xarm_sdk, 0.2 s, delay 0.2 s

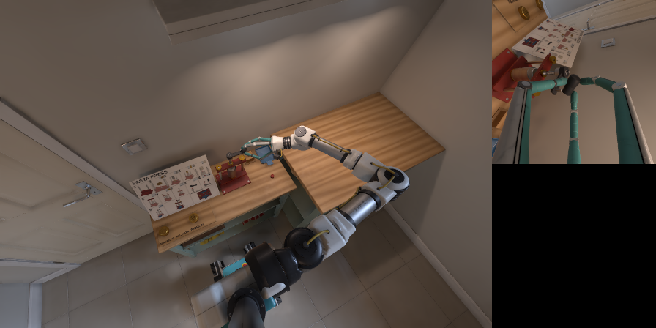R 547 -280 364, 48 80 -35, 68 -9 73, 27, tips 0 -22 199, 17 10 199, -15 9 198. Camera 36 -41 1211, 44 -21 -87, -44 -90 0
arm.set_servo_cartesian([546.7, -279.6, 363.7, 115.7, -36.1, 133.1])
arm.set_gripper_position(130)
arm.move_thumb(0.0, -21.7, 199.1)
arm.move_index(17.1, 9.8, 198.8)
arm.move_middle(-15.5, 9.0, 198.4)

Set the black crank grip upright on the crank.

arm.set_servo_cartesian([557.3, -278.2, 374.5, 114.1, -44.7, 131.7])
arm.set_gripper_position(56)
arm.move_thumb(0.0, -12.0, 196.6)
arm.move_index(12.3, 1.7, 196.7)
arm.move_middle(-14.1, 3.5, 197.3)
